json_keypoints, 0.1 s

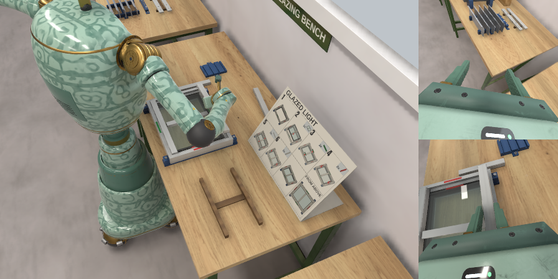R 324 -299 962, 37 64 -68, 87 -49 1, 25. L 340 506 1045, 74 35 -58, 42 -91 -1, 80. Base. Camera -552 -997 2017, 50 41 -76, 63 -78 0
{"right": {"points": [280.2, -375.0, 1043.1, 304.7, -287.5, 961.5, 343.9, -309.8, 961.8]}, "left": {"points": [251.1, 464.6, 1114.1, 360.6, 460.9, 1044.1, 318.9, 551.9, 1045.6]}, "base": [0.0, 0.0, 0.000]}

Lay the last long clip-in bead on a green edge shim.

{"right": {"points": [278.1, -376.5, 1034.5, 311.8, -294.3, 953.2, 329.3, -303.9, 953.2]}, "left": {"points": [251.8, 464.4, 1113.9, 361.2, 460.8, 1043.7, 319.5, 551.8, 1045.3]}, "base": [0.2, 0.1, 0.000]}
